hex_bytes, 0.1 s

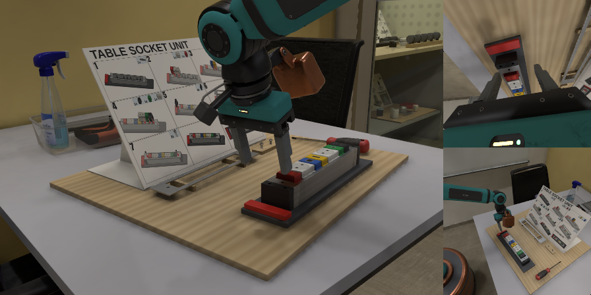R 64 233 655, 20 95 24, -77 -1 64, 69. Camera 335, -1 30 95, 100 3 0

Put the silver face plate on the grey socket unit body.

7C39148077FB8798025EB
